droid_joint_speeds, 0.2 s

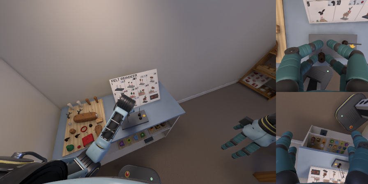R joints 123 108 -117 135 -93 100 75, 303 -381 305, 0 1 -100, -71 71 1, 112, tips 19 -66 131, 19 66 131, -19 66 131, -19 -66 131. L joints 6 1 -26 115 -16 -105 137, 452 139 174, 36 18 -91, 45 -89 0, 6, tips 19 17 129, 19 -5 127, -19 -15 131, -19 13 131. Torso joints 787. Base. Camera 131 10 727, 67 10 -73, 14 -99 0

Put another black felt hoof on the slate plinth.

[0.00, 0.00, 0.00, 0.00, 0.00, 0.00, 0.00, 0.00, 0.000, 0.000, 0.000, 0.000, 0.000, 0.000, 0.000, 0.000, 0.000, 0.000, 0.000, 0.000, -0.06, 0.02, 0.01, -0.05, 0.00, 0.12, 0.02, 0.95, 0.000, 0.000, 0.000, 0.000, 0.000, 0.000, 0.000, 0.000, 0.000, 0.000, 0.000, 0.000, 0.000, 0.000, 0.000, 0.00]
